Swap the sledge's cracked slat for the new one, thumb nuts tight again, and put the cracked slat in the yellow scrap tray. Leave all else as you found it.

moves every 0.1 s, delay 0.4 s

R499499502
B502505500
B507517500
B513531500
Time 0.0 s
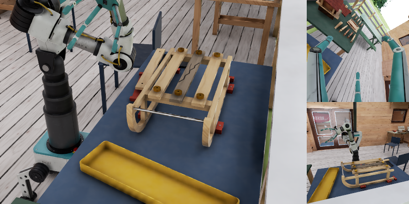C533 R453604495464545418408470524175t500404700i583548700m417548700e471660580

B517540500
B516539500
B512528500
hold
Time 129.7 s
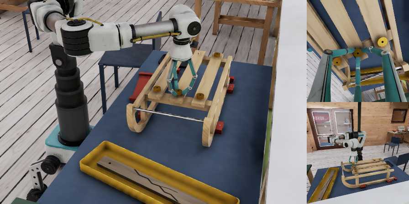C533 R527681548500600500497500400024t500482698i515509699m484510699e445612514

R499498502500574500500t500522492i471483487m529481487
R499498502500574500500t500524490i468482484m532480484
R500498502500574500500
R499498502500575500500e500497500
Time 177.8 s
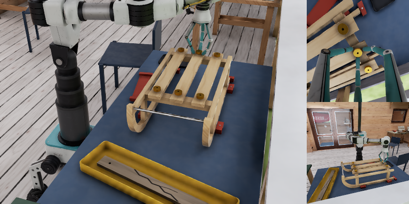C533 R556681639500600500594500533037t500475699i521513699m479512699e490613578

hold
R499499501499501500500t500504500i496497500m503498500
R499499501499502500500t500509500
R499499501500503500500t500503500i496497500m503498500
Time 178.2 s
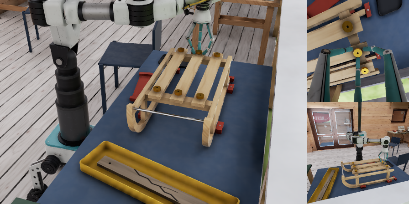C533 R556681639500600500592500539037t500475699i521513699m479512699e490613578

R499499501500506500500i496498500m503498500
R500499501500511500500t500498500i496498500m503498500
R500499501500517500500i500501500m503498501
R499499501500529500500t500507498i490495496m509495497
R499499501500541500500t500516495i479489492m519489492
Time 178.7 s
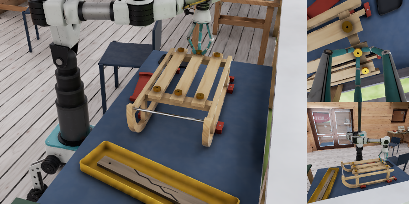C533 R556681638500600500594500535028t500479699i517510700m482510699e490613578

R499499501500554500500t500516495i479488492m519488492
R499499502500562500500t500517494i475487490m521485490
R499499502500567500500
R499499502500569500500i476488490
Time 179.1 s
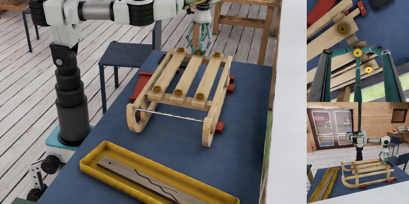C533 R556681638500600500600500503024t500481698i516508699m485510699e490613578

R499499502500570500500
R499499502499570500500
R499499502499570500500t500519494i473486489m524483489
R499498502500570500500t500522492i469484486m528481486
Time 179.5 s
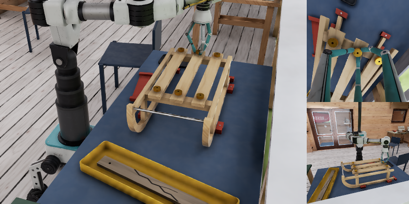C533 R556681638500600500582500443024t500481698i516508699m485510699e490613578

R499499502500570499500t500524491i466483484m531479484
R499499502500570499500
R499498502500570500500
R499498502500570500500
